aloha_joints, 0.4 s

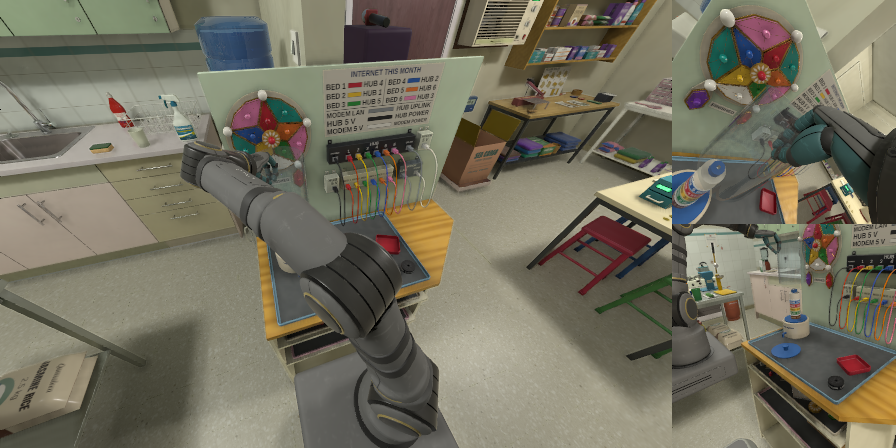R joints -51 18 -22 75 -52 70 80, 549 144 442, 31 -23 -92, 73 -57 38, 0, tips 11 33 105, 16 44 105, 3 46 105. Torso joints 569. Base. Head -18 44. Camera 19 135 765, 68 -22 -69, -31 -95 0
[-0.894, 0.308, -0.384, 1.310, -0.899, 1.223, 1.395, 0.00, 0.011, 0.033, 0.105, 0.016, 0.044, 0.105, 0.003, 0.046, 0.105, 0.569, 0.000, 0.000, 0.000, -0.315, 0.768]

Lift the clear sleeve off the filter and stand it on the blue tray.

[-0.930, 0.049, -0.424, 1.752, -1.069, 1.234, 1.640, 0.00, 0.015, 0.053, 0.097, 0.017, 0.034, 0.101, 0.004, 0.039, 0.101, 0.569, 0.000, 0.000, 0.000, -0.313, 0.768]
